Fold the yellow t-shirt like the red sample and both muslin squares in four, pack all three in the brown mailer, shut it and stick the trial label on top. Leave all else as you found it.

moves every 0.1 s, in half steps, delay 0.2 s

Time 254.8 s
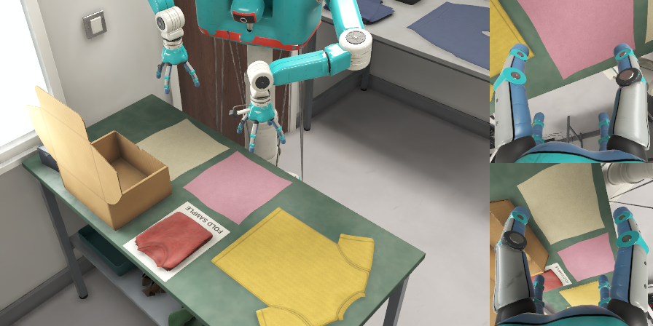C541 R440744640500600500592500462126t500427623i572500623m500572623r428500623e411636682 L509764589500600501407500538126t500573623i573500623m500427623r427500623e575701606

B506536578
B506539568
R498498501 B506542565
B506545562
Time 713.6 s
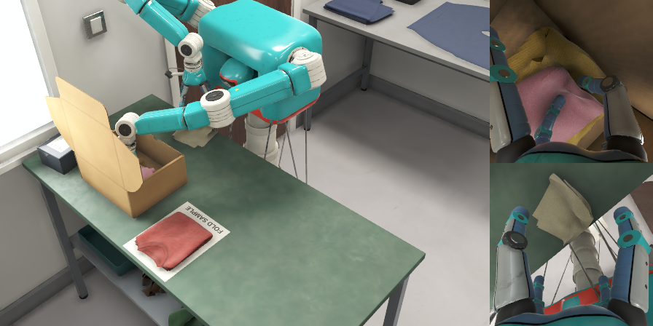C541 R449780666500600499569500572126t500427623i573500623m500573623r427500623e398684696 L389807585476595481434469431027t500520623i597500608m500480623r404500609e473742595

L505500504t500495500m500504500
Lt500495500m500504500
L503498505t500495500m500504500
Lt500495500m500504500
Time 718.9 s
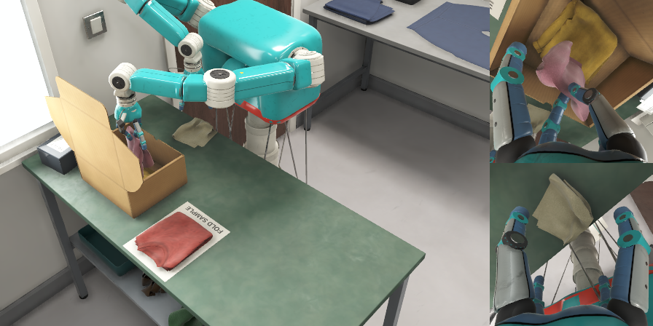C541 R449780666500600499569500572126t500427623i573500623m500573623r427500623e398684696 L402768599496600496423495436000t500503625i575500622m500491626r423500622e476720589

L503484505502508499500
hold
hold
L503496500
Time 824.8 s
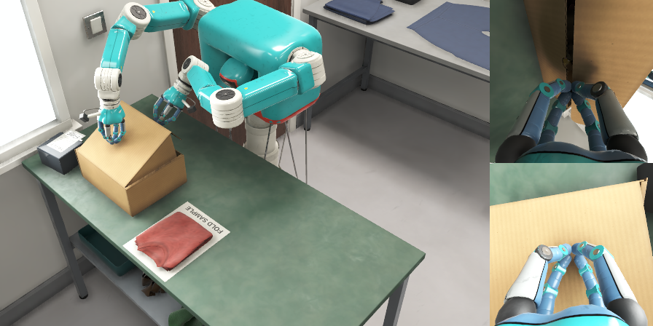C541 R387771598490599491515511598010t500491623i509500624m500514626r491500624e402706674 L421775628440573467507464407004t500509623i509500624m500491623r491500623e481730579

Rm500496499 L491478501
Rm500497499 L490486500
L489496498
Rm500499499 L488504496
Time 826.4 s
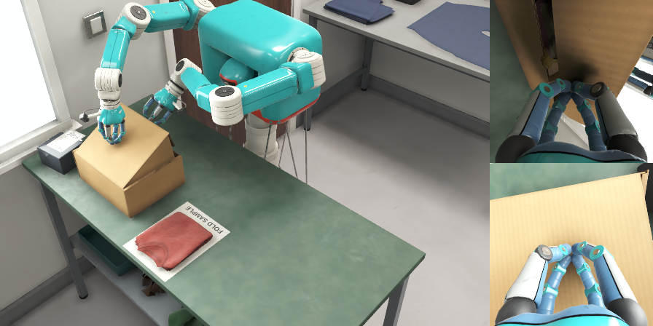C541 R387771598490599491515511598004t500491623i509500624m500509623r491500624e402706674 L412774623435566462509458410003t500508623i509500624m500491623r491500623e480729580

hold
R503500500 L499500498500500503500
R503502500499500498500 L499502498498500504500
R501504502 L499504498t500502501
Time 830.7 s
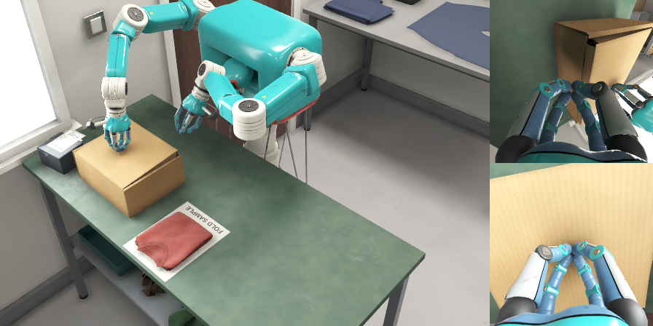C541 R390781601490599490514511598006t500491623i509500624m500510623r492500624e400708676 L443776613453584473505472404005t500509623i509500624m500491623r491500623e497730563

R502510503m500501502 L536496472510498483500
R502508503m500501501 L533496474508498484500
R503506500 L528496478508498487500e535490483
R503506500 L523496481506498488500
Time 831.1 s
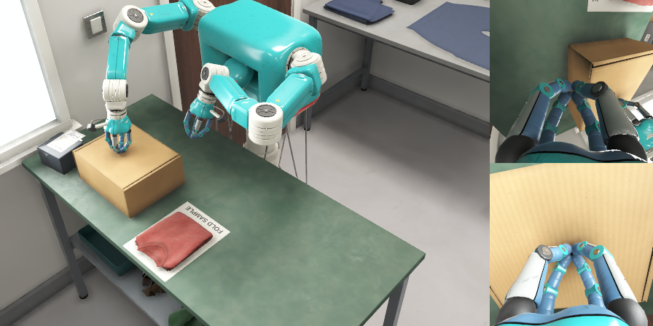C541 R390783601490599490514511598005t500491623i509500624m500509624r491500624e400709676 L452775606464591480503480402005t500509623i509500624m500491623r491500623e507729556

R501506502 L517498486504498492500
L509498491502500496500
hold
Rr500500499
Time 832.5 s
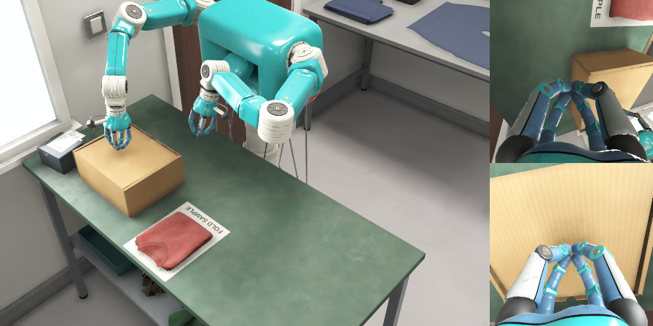C541 R390778601490599490514511598005t500491623i509500624m500510623r491500623e399705676 L457769602472594484503484401005t500509623i509500624m500491623r491500623e514725553

R501450502e500460503 L501448502e500464503
R501454502e500460503 L501454502e500466503
R501452502e500458503 L501452502e501464502
R503452500e500460503 L501452502e501462502
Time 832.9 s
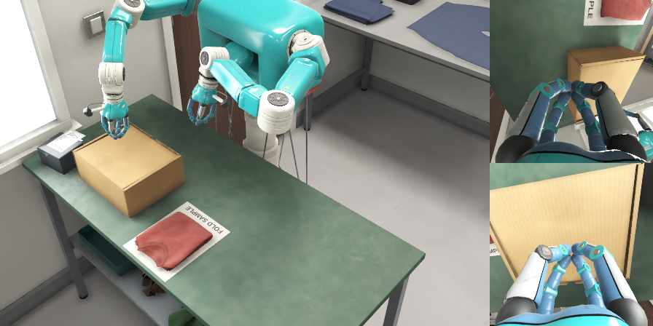C541 R390767601490599490514511598004t500491623i509500624m500509623r491500623e399696677 L457757602472595484503484401005t500509623i509500624m500491623r491500623e514717554

R501452502e500460500 L501454502e501462502
R501454502e500460500 L501456502e501464502
R501454502e498460501 L503454500e501464502
R503456500e498462501 L503454500e501464502
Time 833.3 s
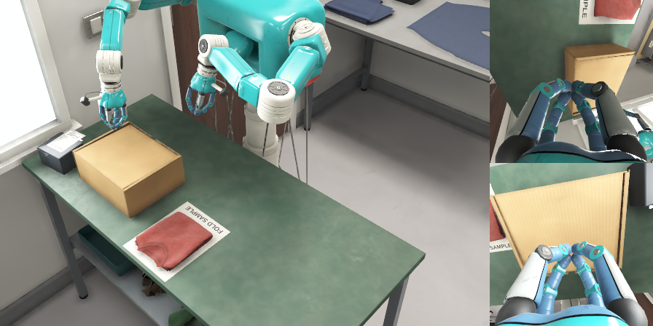C541 R390757601490599490514511598004t500491623i509500624m500509623r491500623e399687677 L457747602472594484503484401005t500509623i509500624m500491623r491500623e515708554

R503450500e498458501 L501452502e498462501
R501450502e498458501 L501452502e498462501
R501452502e498458501 L501452502e498462501
R501452502e498458501 L501452502e498462501
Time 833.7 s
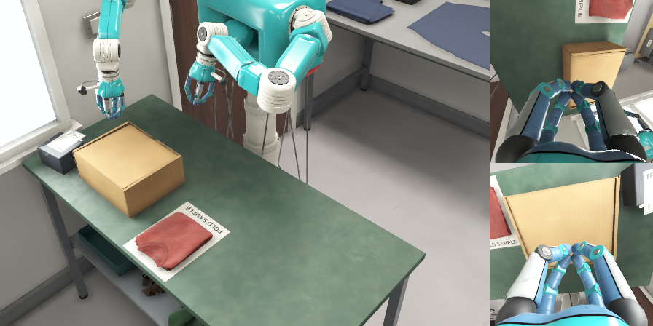C541 R390747601490599490514511598004t500491623i509500624m500509623r491500623e399678677 L457738602472595484503484401005t500509623i509500624m500491623r491500623e515700554

R501454502e498460501 L503454500e500464500
R501456502e498462501 L503456500e500466500
R501456502e498462501 L501456502e498466501
R501454502e498462501 L501454502e497466502
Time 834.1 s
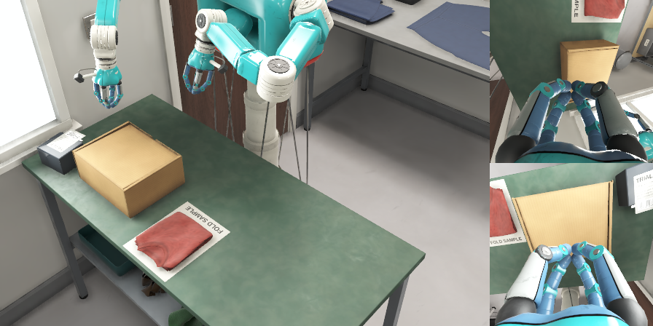C541 R390737601490599490514511598004t500491623i509500624m500509623r491500623e399669677 L457728602472595484503484401005t500509623i509500624m500491623r491500623e515692555

R503456500e498464501 L501456502e498468501
R503462500e498468501 L502464503e500472503
R503472500e497474500 L502474503e501480502
R501484502 L503482500e503492500
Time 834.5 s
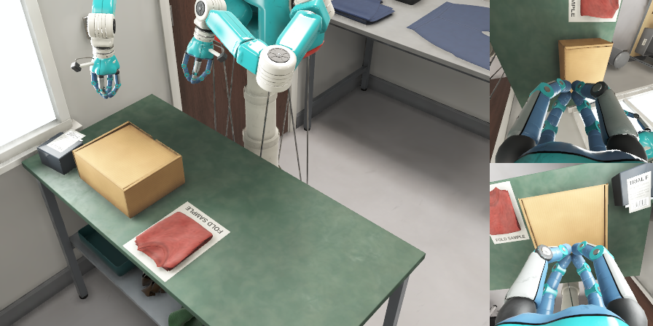C541 R390728601490599490514511598004t500491623i509500624m500509623r491500623e399660677 L457718602472594484503484401005t500509623i509500624m500491623r491500623e514684555

Le500502503
hold
L501496502500500500500
hold
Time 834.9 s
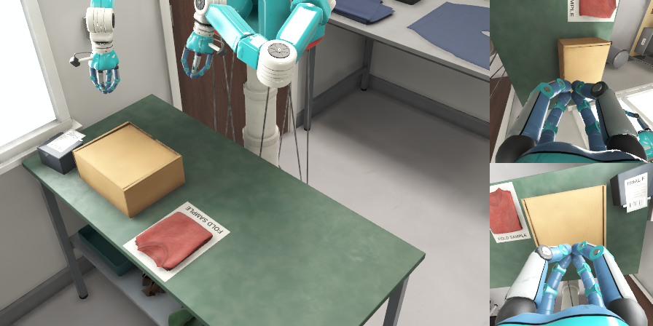C541 R390725601490599490514511598004t500491623i509500624m500509623r491500623e398657677 L457715602472595484503484401005t500509623i509500624m500491623r491500623e515682555

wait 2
R503498500497498500500
R507504495495496496500 L501496502
R511512492493492493500
R516520488489490491500e495510503
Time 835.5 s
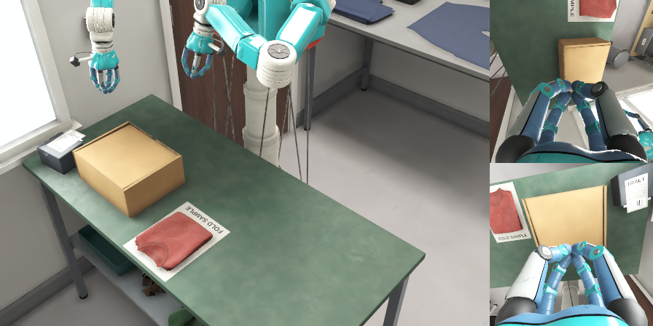C541 R390725601491599489514512598004t500491623i509500624m500509623r491500623e398657678 L457715602472595484503484401005t500509623i509500624m500491623r491500623e515682555

R517524486485488489500e493510505
R521528481481484487500e490522507
R524532478477484485500e489526508
R524532476472484485500e488524511
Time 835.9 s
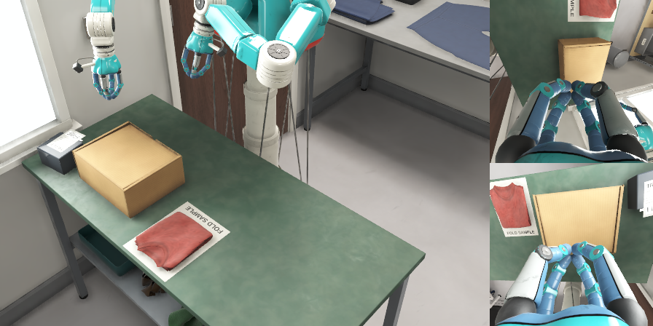C541 R393730597498598481507519598004t500491623i509500624m500509623r491500623e397659678 L457715602472595484503484401005t500509623i509500624m500491623r491500623e515682556

R523532474468484486500e486530512
R520532473464486487500e487530516
R516530474460488489500e486532515
R509528474458492493500e487536516
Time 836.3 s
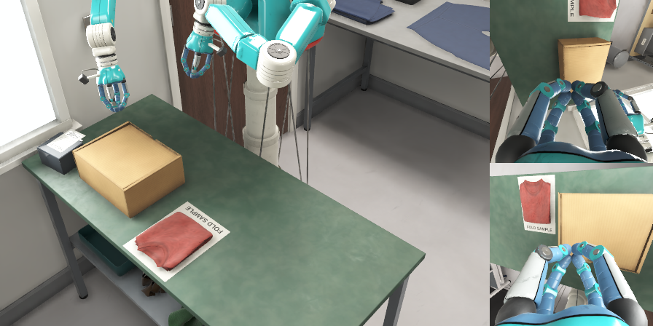C541 R398737591513592462498538592004t500491623i509500624m500509623r491500623e395665681 L457715602472595484503484401005t500509623i509500624m500491623r491500623e515682556

R502528479458498496500e487540519
R490524483456506499500e486540522
R478524489457512506500e487542524
R464526498459516512500e490538527
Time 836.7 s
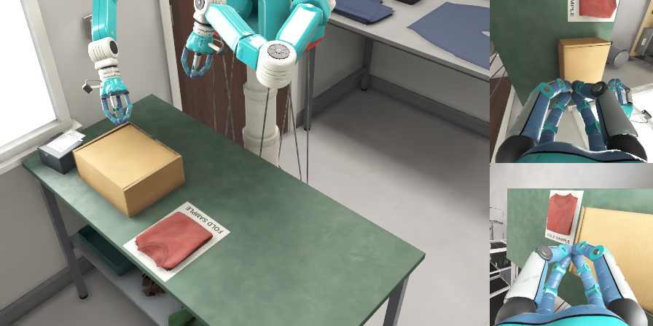C541 R400744585521575437497565576004t500491623i509500624m500509623r491500623e392673684 L457715602472595484503484401005t500509623i509500624m500491623r491500623e515682555

R455528509463522517500
R442532521469528522500e491540526
R437534535476532524500e491544526
R431536548484536529500e493540525
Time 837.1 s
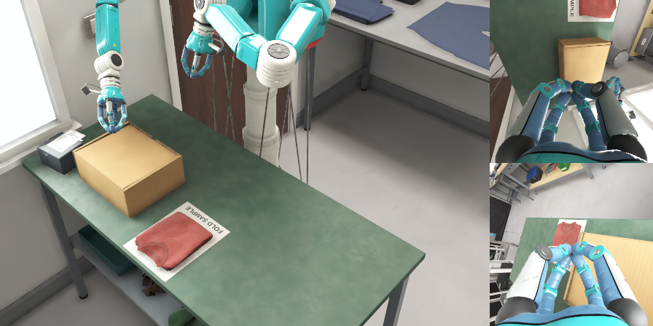C541 R392750583506554416498584554004t500491623i509500624m500509623r491500623e389681689 L457715602472595484503484401005t500509623i509500624m500491623r491500623e515682555

R431540561490538531500e496536525
R430542571497540534500e498536526
R436542579504540534500e499534523
R442542588510538532500e499532523
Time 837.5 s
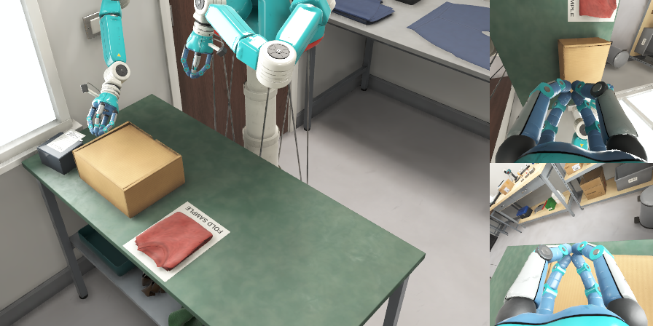C541 R376759593474540412492590543004t500491623i509500624m500509623r491500623e388689695 L457715602472595484503484401005t500509623i509500624m500491623r491500623e515682555

R450538589514536530500e500528524
R457534589517534527500
R465530586519530523500
R474524577519526521500
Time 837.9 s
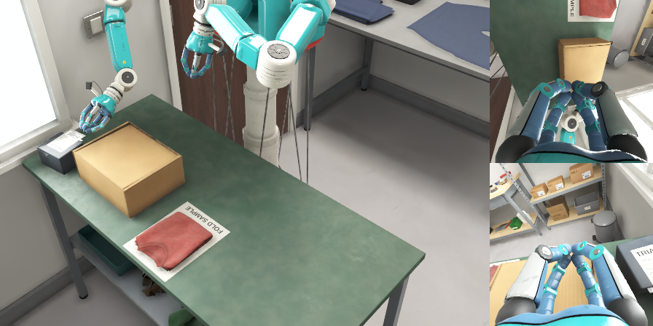C541 R362768612442535427485584552004t500491623i509500624m500509623r491500623e387696701 L457715602472595484503484401005t500509623i509500624m500491623r491500623e515682555

R481520570518522519500
R486514556515518514500
R491510543511514509500
R496506530509508506500
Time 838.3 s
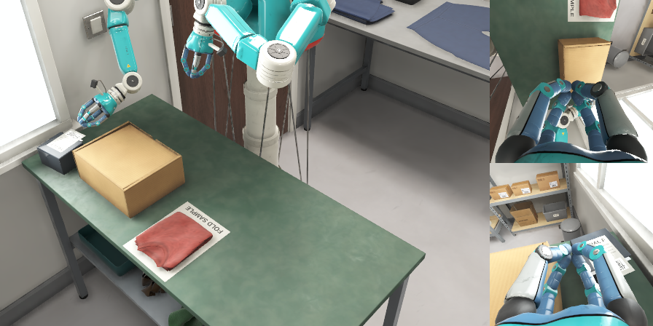C541 R355775630423533446484572567004t500491623i509500624m500509623r491500623e388700704 L457715602472595484503484401005t500509623i509500624m500491623r491500623e515682556

R499500516505504504500
hold
hold
R501504504t500498500i502500500m500502500r498500501
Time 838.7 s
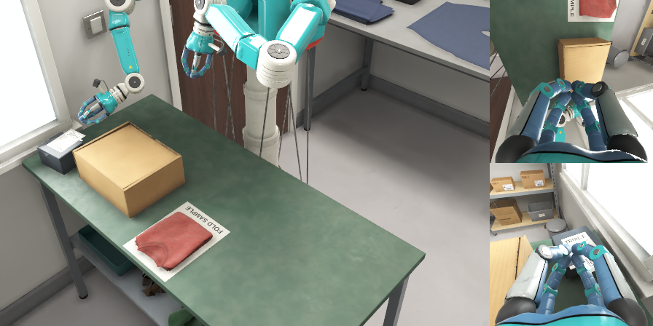C541 R353776637418533454485567573004t500491623i509500624m500509623r491500623e388701705 L457715602472595484503484401005t500509623i509500624m500491623r491500623e515682556

R501510509t500489500i510500500m500511500r490500501
R500516514t500482500i517500500m500518500r483500501
R499518516m500516500r484500500
R497520517
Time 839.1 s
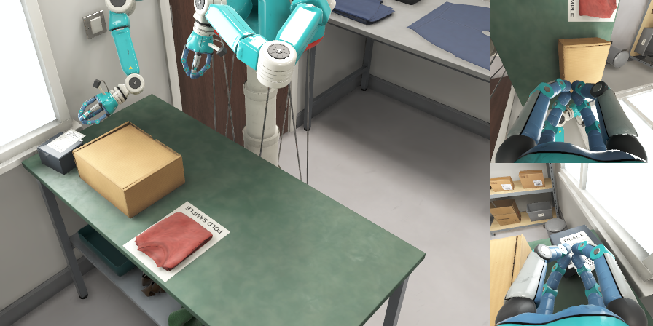C541 R353778638417533454486567573009t500489623i511500623m500511623r489500623e388702706 L457715602472595484503484401005t500509623i509500624m500491623r491500623e515682556

R498524518
R497528520r498500500
R495528521500500497500
R492530520
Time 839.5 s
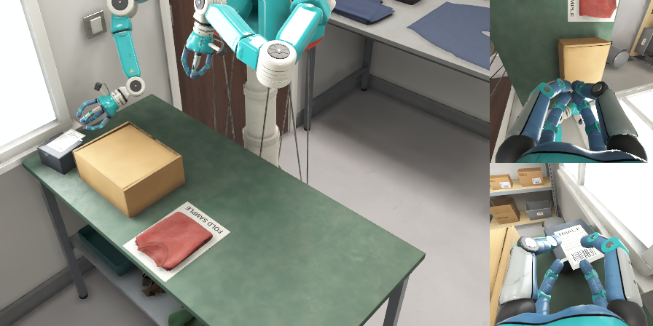C541 R353783641418533454486567573039t500473623i526500624m500526623r474500623e389706707 L457715602472595484503484401005t500509623i509500624m500491623r491500623e515682556

R489528520
R493528517
R493526517
R493524515
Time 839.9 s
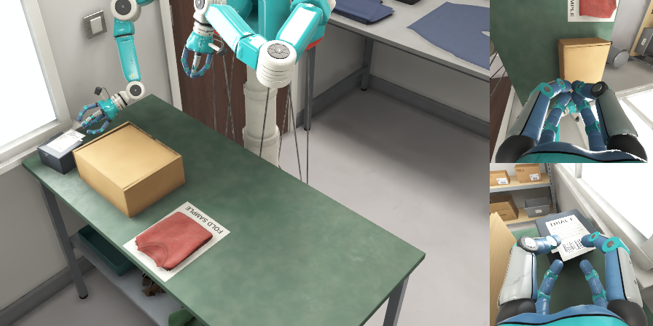C541 R351790645418534454486567573040t500473623i526500624m500527623r473500623e391711709 L457715602472595484503484401005t500509623i509500624m500491623r491500623e515682556

R494522512
R494516509
R496512508
hold
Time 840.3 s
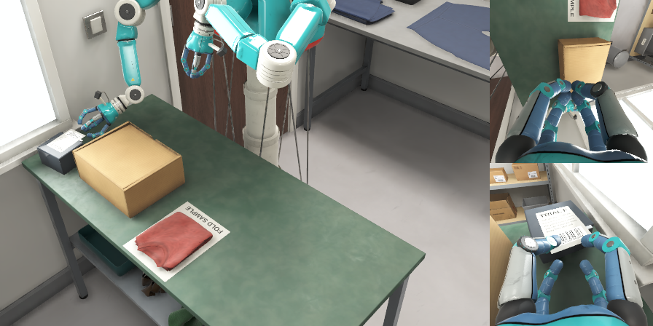C541 R349796648418534454486567573040t500473623i526500624m500527623r473500623e394715710 L457715602472595484503484401005t500509623i509500624m500491623r491500623e515682556

R501500504502500499500
R501498502
hold
Rt500505500i495500500m500496500r505500500
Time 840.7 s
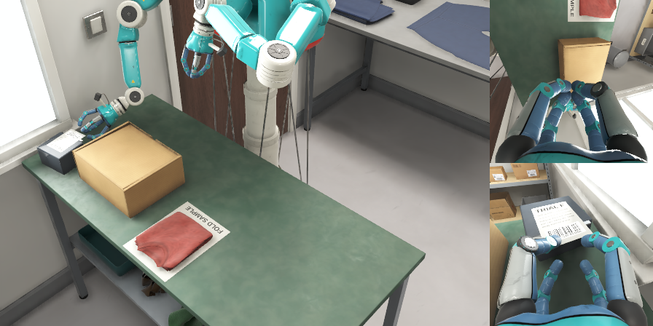C541 R348798649418534454487566573040t500473623i526500624m500527623r473500623e395717710 L457715602472595484503484401005t500509623i509500624m500491623r491500623e515682556

R497496500t500506500i494500500m500495500
R492496496m500495500r505500500
R490496492t500504499i494500498m500495498r506500498
R489496491t500509496i487500494m500487495r513500495
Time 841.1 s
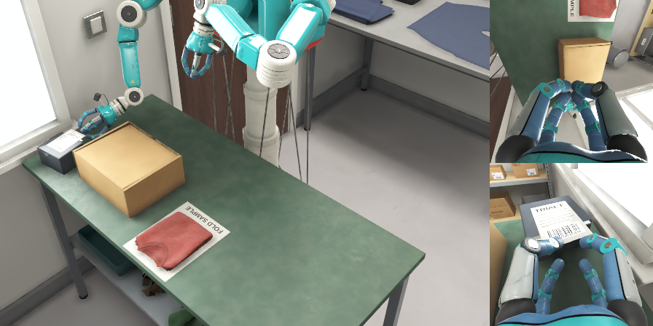C541 R347798649418535454487566574033t500478623i523500624m500524623r477500623e395717710 L457715602472595484503484401005t500509623i509500624m500491623r491500623e515682556

R485496489t500501500i500500499m500499500r501500500
R485496489t500498501i503500501
R486496488
R486496490
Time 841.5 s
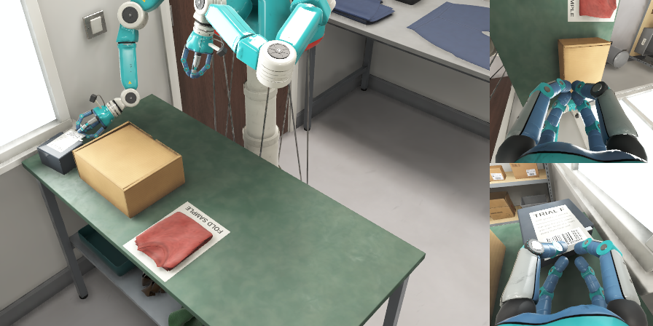C541 R344798646418534454487566574020t500483622i516500621m500517621r484500621e396717708 L457715602472595484503484401005t500509623i509500624m500491623r491500623e515682556

R490496492
R494498495r499500500
R498498497
hold
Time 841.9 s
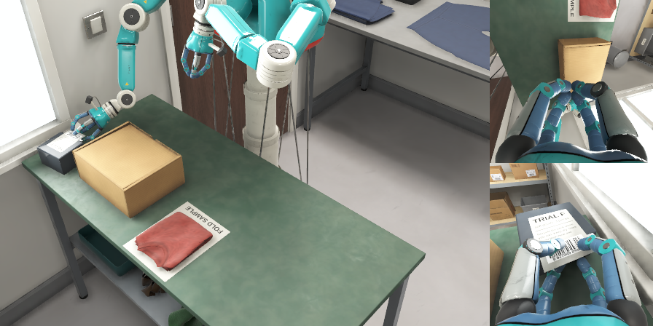C541 R341798644418534454487566574028t500479623i520500623m500521623r480500623e398718706 L457715602472595484503484401005t500509623i509500624m500491623r491500623e515682556

hold
Rt500504500i497500500m500496500r504500500
Rt500505500i496500500
Rt500505500m500495500r505500500
Rt500505500i496500500m500495500r505500500
Rt500505500i496500500m500495500r505500500
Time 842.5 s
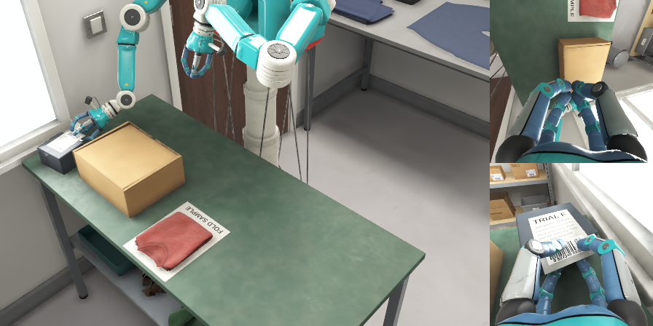C541 R341798644418534454487566574023t500482623i519500623m500519623r482500623e398718706 L457715602472595484503484401005t500509623i509500624m500491623r491500623e515682556

Rt500505500i496500500m500495500r505500500
Rt500505500i495500500m500495500r505500500
Rt500505500i495500500m500495500r505500500
Rt500500499i495500500m500495500r505500500
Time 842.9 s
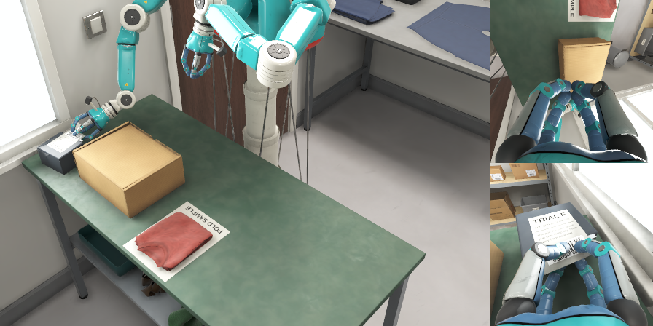C541 R341798644418534454487566574012t500488623i514500623m500513623r487500623e398718706 L457715602472595484503484401005t500509623i509500624m500491623r491500623e515682556

Ri495500500m500495500r506500500
Rt500499499i495500500m500494500r506500500
Rt500501500i498500499m500496499r503500499
Rt500507497i490500494m500490493r510500493
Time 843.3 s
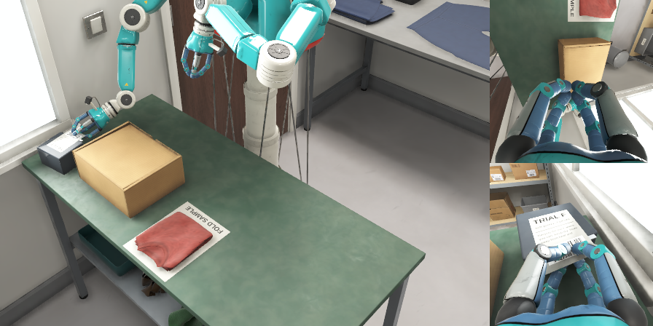C541 R341798644418534454487566574006t500489623i510500624m500509624r491500624e398718706 L457715602472595484503484401005t500509623i509500624m500491623r491500623e515682556

Rt500513493i482500488m500482487r518500487
Rt500513493i479500487m500480486r520500486
Rt500512493i477500485m500479485r521500485
Rt500512493i477500484m500478484r522500484
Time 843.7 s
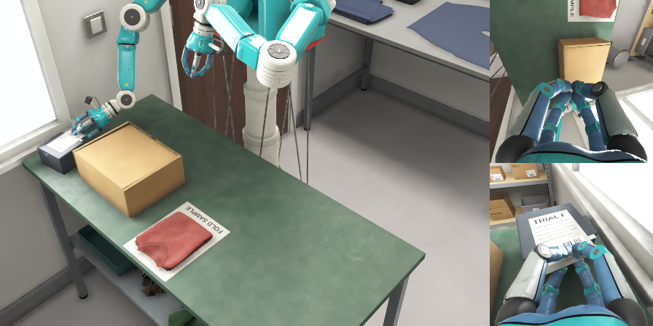C541 R341798644418534454487566574001t500492622i510500623m500507623r493500623e398718706 L457715602472595484503484401005t500509623i509500624m500491623r491500623e515682556

Rt500511493
Ri478500485m500479485
hold
hold
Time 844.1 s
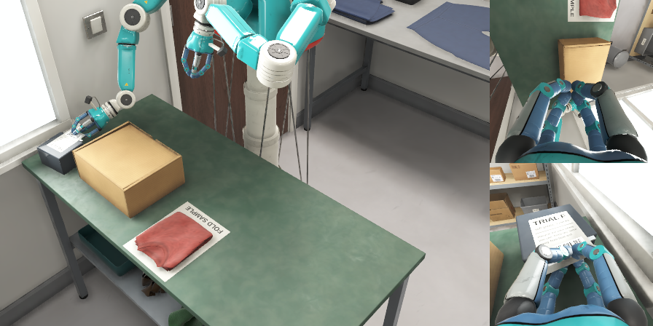C541 R341797644418534454486566574000t500493621i509500623m500506623r494500623e398718706 L457715602472595484503484401005t500509623i509500624m500491623r491500623e515682556

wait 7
R504498502
R504494502i478501485m501479485r522501484
R504490502i477501484m501479485r522501484
R505488504t500510494i477502484m501479485r522502484
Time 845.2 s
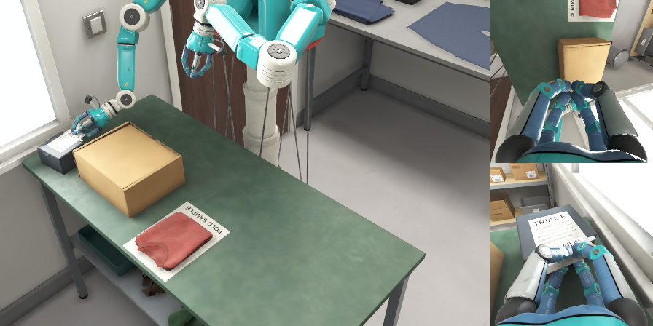C541 R341797644418534454486566574000t500494621i509500623m500506623r494500623e398718706 L457715602472595484503484401005t500509623i509500624m500491623r491500623e515682556

R507486503i479502485m501479485r522502484
R507484503i480502486m501480485r521502484
R503484500498500501500t500505497i487502492m501486491r516502490
R503486500i487502492m501486491r516502490
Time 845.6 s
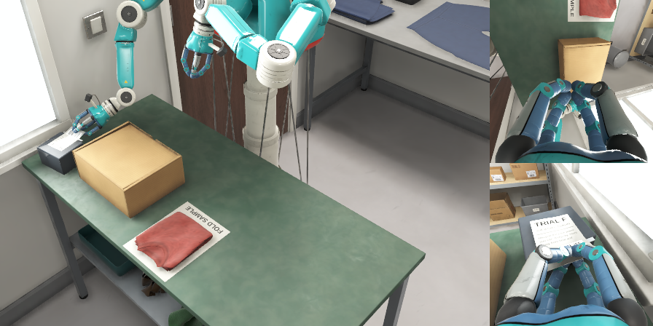C541 R342795644418534454487566574000t500494621i507500622m500506622r494500622e396716707 L457715602472595484503484401005t500509623i509500624m500491623r491500623e515682555

R503486500i487502492m501486491r516502490
R501484502i487502492m500485491r516502490
R503486500i487502492r516502489
R503486500i487502492r517502489
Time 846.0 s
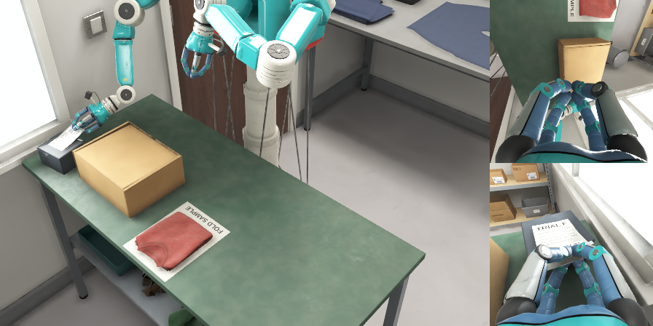C541 R342793644418534454486567573000t500493621i507500622m500506622r494500623e394714708 L457715602472595484503484401005t500509623i509500624m500491623r491500623e515682556

R504486502i487502492r517502489
R502486503i487502492r517502489
R501488502i487502492r517502489
Ri487502492r517502489
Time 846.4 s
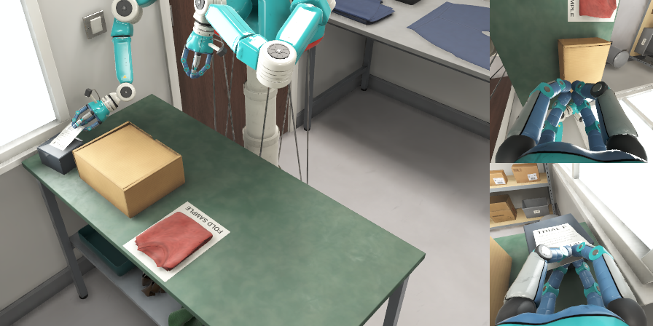C541 R342790644418534454486567573000t500493621i507500622m500506623r494500623e392711709 L457715602472595484503484401005t500509623i509500624m500491623r491500623e515682556

Ri487502492r517502489
Ri487502492r517502489
Ri487502492r517502489
R503492500i487502492r517502489
R504484499i487502492r517502488
R504476499500502500500i487502492r517502488
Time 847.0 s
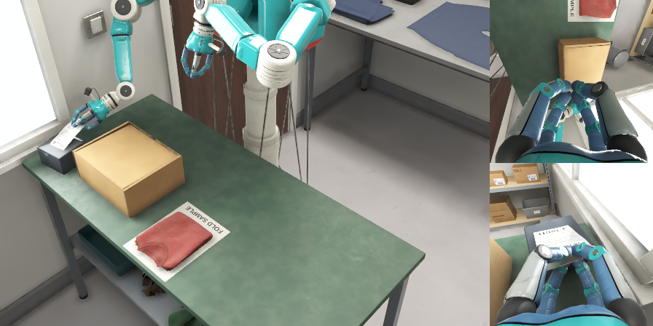C541 R342789644418534454486567573000t500493621i507500622m500506623r494500623e391710709 L457715602472595484503484401005t500509623i509500624m500491623r491500623e515682556

R507470500500504500500i487502492r517502488
R509466499i487502493r517502489
R511464495498504501500i487502493r517502489
R513462494i487502492r517502488e490474492
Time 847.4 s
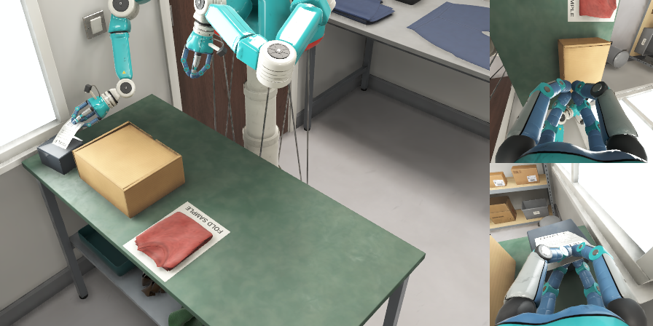C541 R343785644417534455488567574000t500493621i507500622m500506623r494500622e389707710 L457715602472595484503484401005t500509623i509500624m500491623r491500623e515682556

R514460492500504503500i487503492r517502489e490472492
R516458491500506503500i487503492r517502489
R520458491i487503492r517502489
R522456489500504500500i487503492r517502488
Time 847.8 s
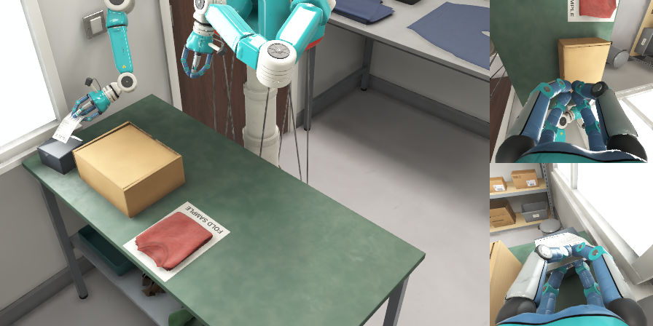C541 R346777643416533457489567573000t500493621i507500622m500506623r494500622e386701709 L457715602472595484503484401005t500509623i509500624m500491623r491500623e515682555

R527452486498504501500i487503492r517502488
R532452483500504503500i487503492r517502488
R537452479500506503500i487503492r517502488
R543458477i487503492r518502488
